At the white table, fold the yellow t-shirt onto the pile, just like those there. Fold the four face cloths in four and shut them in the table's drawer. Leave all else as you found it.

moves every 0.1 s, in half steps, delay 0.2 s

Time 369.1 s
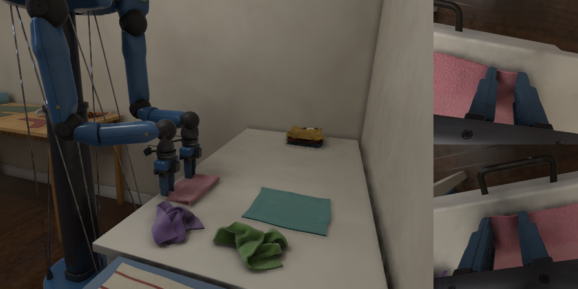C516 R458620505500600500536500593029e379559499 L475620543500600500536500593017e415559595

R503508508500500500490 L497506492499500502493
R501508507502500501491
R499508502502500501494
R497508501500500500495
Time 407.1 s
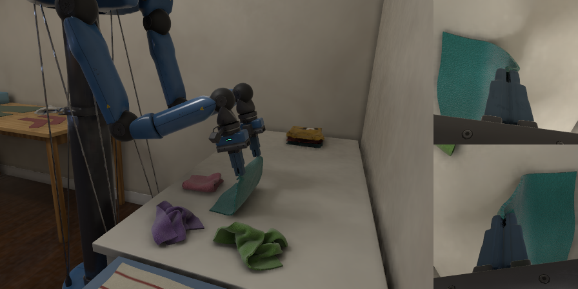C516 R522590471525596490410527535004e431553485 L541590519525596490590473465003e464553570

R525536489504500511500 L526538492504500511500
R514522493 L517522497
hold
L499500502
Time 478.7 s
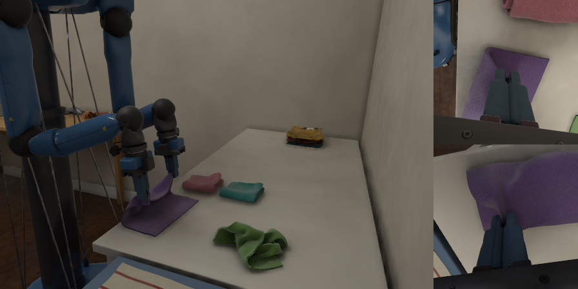C516 R450601453514599495536500593005e365562464 L466602497513599495592486464004e408562559

R522526490503500508500 L539524483503500508500
R522528490505500509500 L536524484503500508500
R523528489505500509500 L533522486504500511500
R523528489502500510500 L530522487504500511500
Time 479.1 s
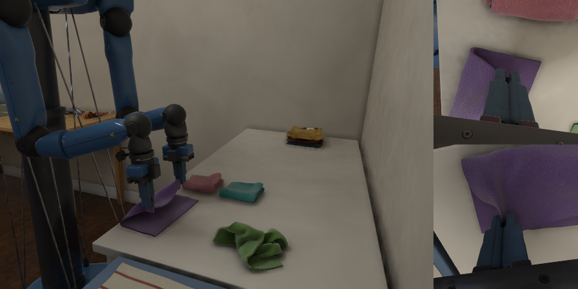C516 R454607451508600497536500593005e373562463 L474607494507600497593492464004e416560551

R522528490503500508500 L530520487503500508500
R514516493502500505500 L519512493502500505500
R505504498 L505504498
hold
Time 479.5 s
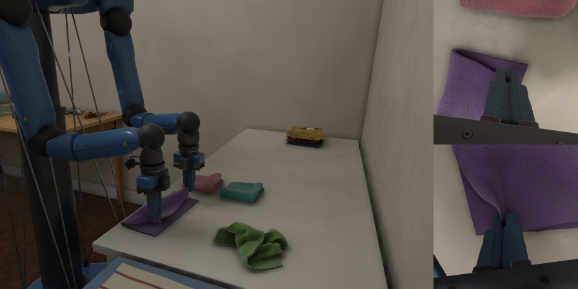C516 R459613449501600500536500593005e380561462 L481612491500600500593500464004e423558546

hold
R497498501
hold
hold
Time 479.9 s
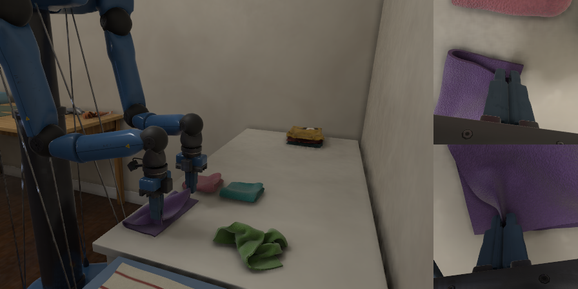C516 R459613449500600500536500593005e380561462 L481612491500600500593500464004e423558546

R500500500500500500511 L500500500500500500510
R500500500500500500525 L500500500500500500525
hold
R499496502500500500530 L498496499500500500530
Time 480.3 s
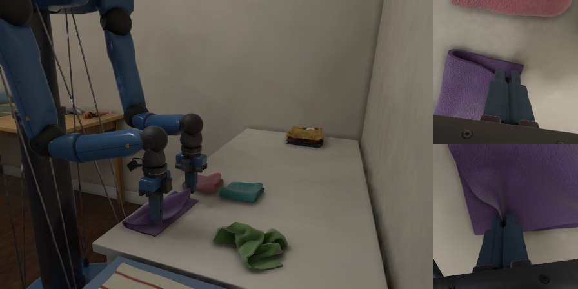C516 R459614449500600500536500593005e380561462 L481612491500600500593500464004e423558546

R500478500 L500478500
R503458497500500500515 L503458499500500500517
R504448495 L505450498
R502452496 L505454498
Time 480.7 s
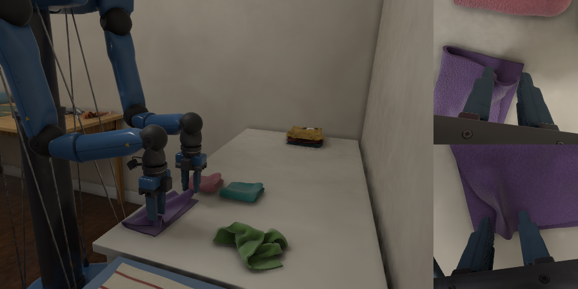C516 R459610449500600500536500593040e381560462 L481609491500600500593500464040e423558546

R501472498 L503472499
hold
hold
hold
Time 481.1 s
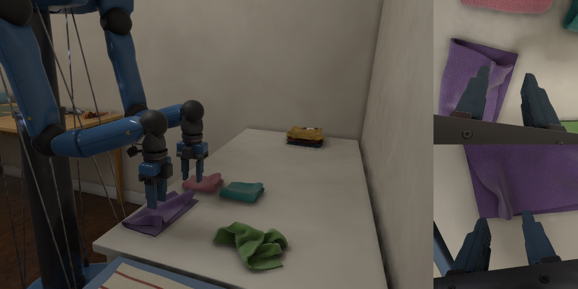C516 R460602448500600500536500593040e383560461 L482601491500600500593500464040e424557545

R495492478500496500500 L491496487501486498500
R491486456499490497503 L481494474501474498500
R490484449498490495500 L477494469499470497500
R490486449497490497500 L478494470500468496503
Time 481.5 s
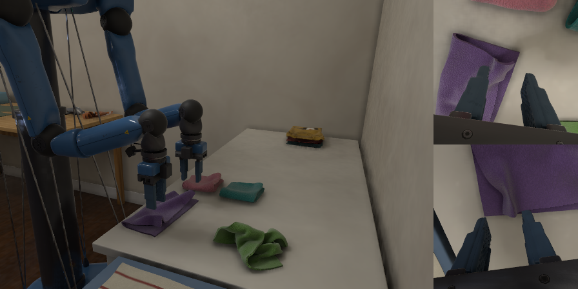C516 R459601444501600500533500595040e382560460 L480600488501600500596499474040e424557543

R490484449497488497500 L478494470502468496500
R492484450497488497500 L480494471501470498500
R492486450497490497500 L480494471499470497500
R492484450497490497500 L478494472499470497500
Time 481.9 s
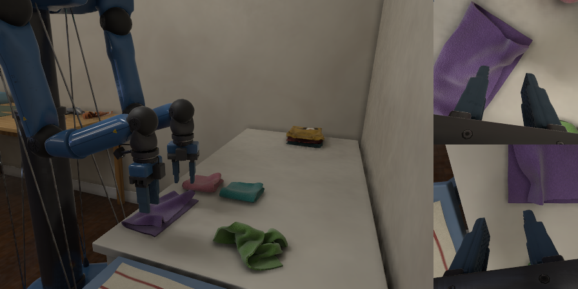C516 R457597432504600498524500597043e382560458 L475599481503600501600497497043e423556540

R490484449497490497500 L478494472501470498500
R490484449497490497503 L478494470501470498500
R490484449497490497500 L478494470499468497500
R491486452497490497500 L478496470500468496503
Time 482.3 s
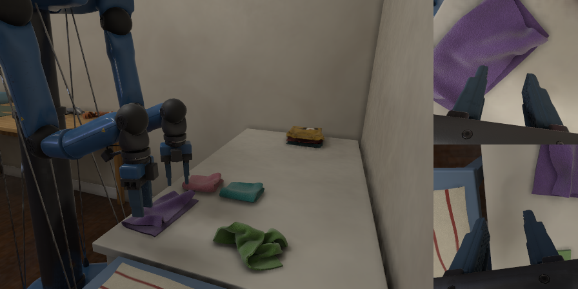C516 R455594421508600497517501599043e382560455 L470598475505600503598495521043e422555537

R494490455497488497500 L478504468501468498500
R497492459497488497500 L474512466501468498500
R496494461496490498500 L473516463501468498500
R495494463496490498500 L473516463501466498500
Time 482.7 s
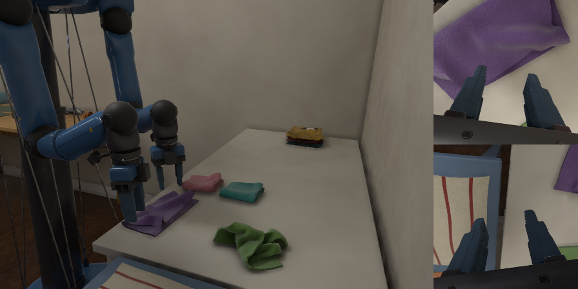C516 R454592411511599497508503600046e383559452 L465599467507600504589492545046e422554533

R497494463495490496500 L471516462501466498500
R498494462495490496503 L470518464500468500500
R496494461497490497500 L472516465500468500500
R496492461497490497500 L473516463501466498503
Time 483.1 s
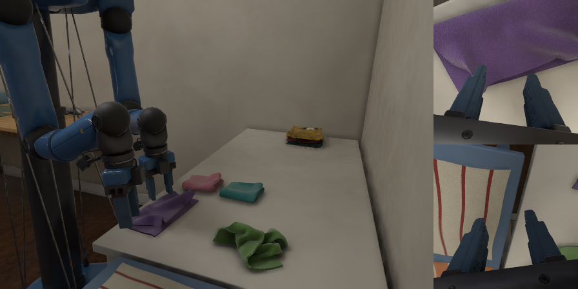C516 R453590402513599495500505600046e384559450 L459603459506600507575491566046e421552527

R496494461497490497500 L473516463501466498500
R498494462497490497504 L470516464503466499500
R498494462495490496500 L470516464503468499500
R496494465495490497500 L474514466500470500500
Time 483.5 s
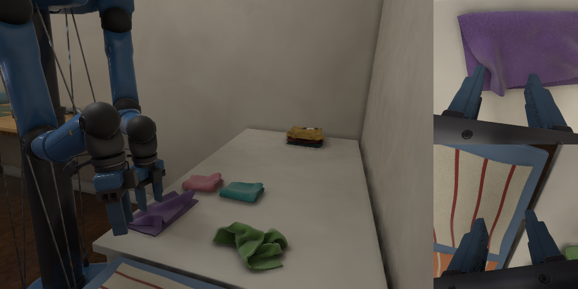C516 R453589393517598494492507599046e386558446 L453607451505599511555488583049e421548519

R496496480498494499500 L483508479498480499500
L496502494
R502498501 L500500500500500500500
hold
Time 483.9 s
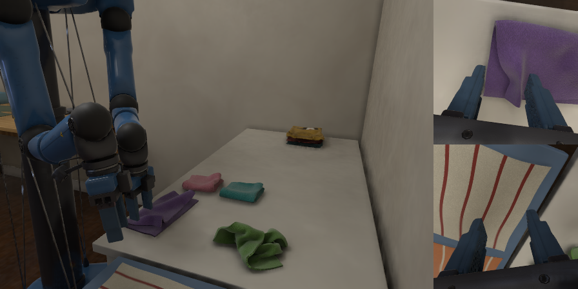C516 R452589388518598493488509599050e386557444 L449609446504599511542488590049e420545515

hold
hold
L497524501
L494546499
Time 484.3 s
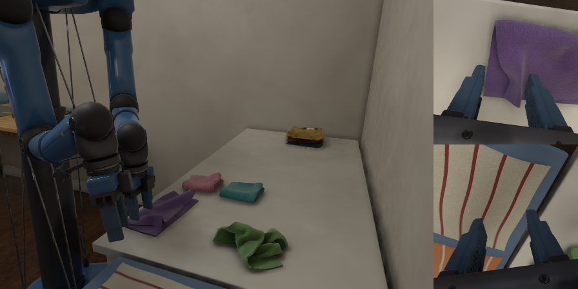C516 R452588388518598493488509599050e386557444 L449609446504599511542488590049e420545515

L496540500
L500524500
L502518501
L503516499
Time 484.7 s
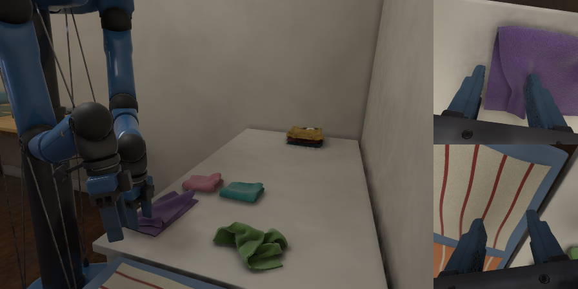C516 R452588388518598493488509599050e386557444 L448617446504599512542488590049e420544513

L502512501
hold
L500500500
hold
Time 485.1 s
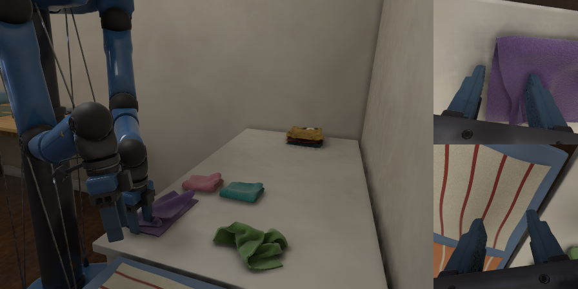C516 R452588388518598493488509599050e386557444 L449619446504599512542488590049e421543513

hold
L500504500
L500508500
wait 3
L499506502
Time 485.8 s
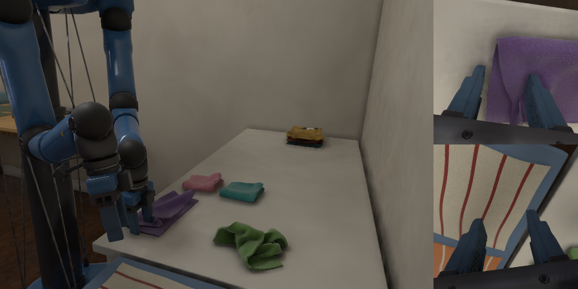C516 R452588388518598493488509599050e386557444 L449620446504599511542488590049e421543513

hold
L499506502500502500492
hold
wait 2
L500504500499500502500
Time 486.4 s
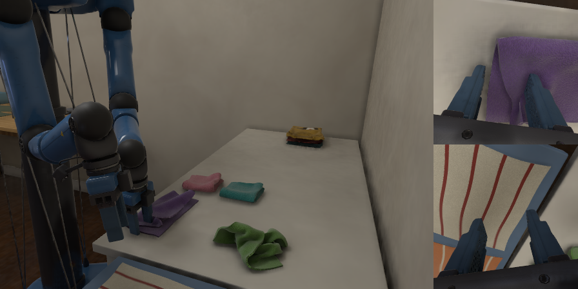C516 R452588388518598493488509599050e386557444 L449620446505599511542488590046e421543513

L500504500
L500506500499500502490
hold
L498506499500500500493
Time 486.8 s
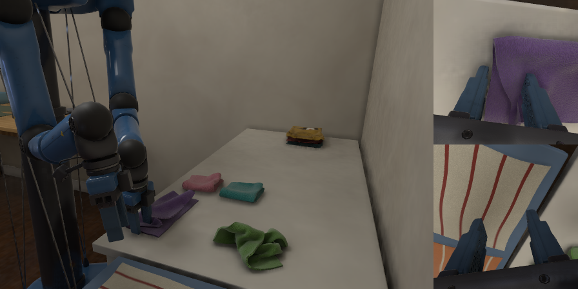C516 R452588389518598493488509599050e386557444 L449620446504599511542488590033e421543513

hold
L497506501499500502492
hold
L497506501499500502492
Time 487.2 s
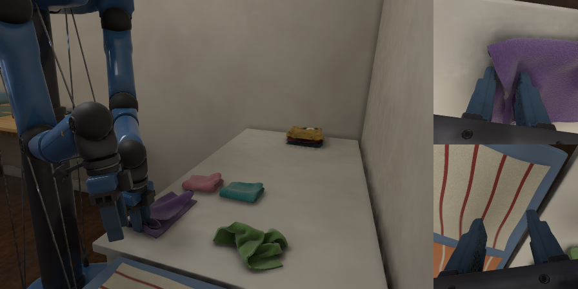C516 R452588389518598493488509599050e386557444 L449620446505599512542487590019e421543513

hold
L498506499499500502493
L498506499499500502493
L497506501499500502495
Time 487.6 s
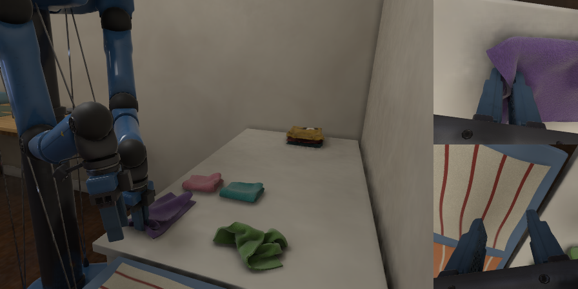C516 R452588389518598493488509599050e386557444 L449620446505599511542488590009e421543513

L497506501499500502495
L499506502500502500495
hold
hold
hold
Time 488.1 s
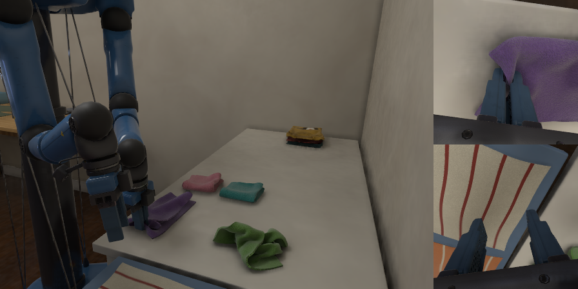C516 R452588388518598493488509599050e386557444 L449620446505599511542488590008e421544513

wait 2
L500494504496498505500
L501482507490498507500
L502476510488498508500
L504474511486498507500
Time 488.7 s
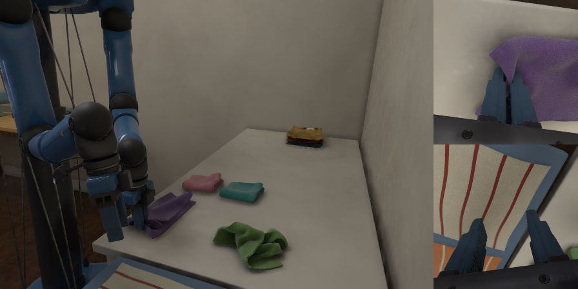C516 R452588388518598493488509599050e386557444 L449618446503600509542491590007e420546516

L505472513483498508500
L506472516481500509500
L505472518479500508500
L505472518479500508500
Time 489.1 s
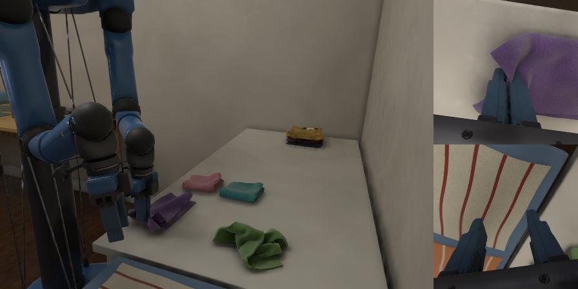C516 R452588388518598493488509599050e386557444 L450612449498600497541504591007e420551526

L506472516478500510500
L508472517478498510500
L508478521478498510500
L509484524478498510500
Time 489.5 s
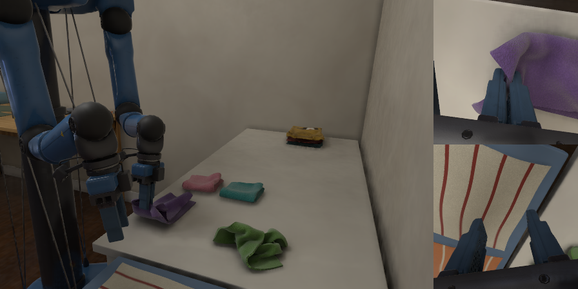C516 R452588388518598493488509599050e386557444 L451606453491598480540522589007e419556536

L509488524476498509500
L511488525475500511500
L511486525475500511500
L511486525475498511500
